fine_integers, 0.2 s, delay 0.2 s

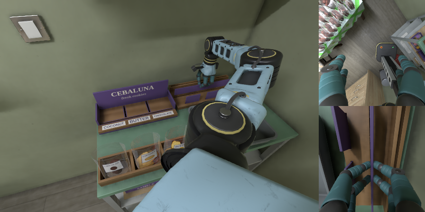R 182 -759 931, 1 0 -100, 70 -71 1, 0, tips 18 -7 130, 19 8 131, -19 8 131, -19 -7 130. L 330 317 1221, 0 0 -100, 0 -100 0, 112, tips 19 66 131, 19 -66 131, -19 -66 131, -19 66 131. Base. Head -62 46. Camera 90 -73 1430, 33 -61 -72, -88 -47 0
18172,-75895,93052,29040,11885,90,0,1818,-715,13019,1857,809,13080,-1857,797,13106,-1857,-734,13043,32952,31741,122094,-31410,6,48,11170,1856,6609,13105,1857,-6607,13105,-1857,-6607,13105,-1857,6611,13103,0,0,0,-10806,8006

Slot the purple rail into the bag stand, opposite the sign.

22435,-70097,97787,28961,11845,-28,0,1820,1792,11540,1857,-2679,10436,-1857,-2865,10320,-1857,2878,10362,32910,31769,122113,-31427,7,24,11170,1856,6609,13105,1857,-6607,13105,-1857,-6607,13105,-1857,6611,13103,2,6,5,-10804,8007
